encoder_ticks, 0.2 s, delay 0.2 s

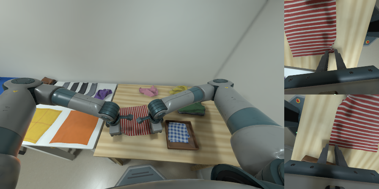R joints 72 31 -98 137 63 -90 12, 383 -103 49, 5 1 -100, 100 7 5, 24. L joints 82 30 -109 136 -116 81 24, 397 108 53, 8 1 -100, -99 -7 -8, 24. Torso joints 735. Base. Camera 135 -9 660, 68 -8 -73, -11 -99 0
2863,2406,931,3602,2767,1024,2190,24,2985,2386,803,3591,731,2971,2324,24,735,0,0,2048

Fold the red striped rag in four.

2905,2404,982,3597,2875,1011,2222,24,3038,2400,844,3549,859,2952,2196,24,735,0,0,2048
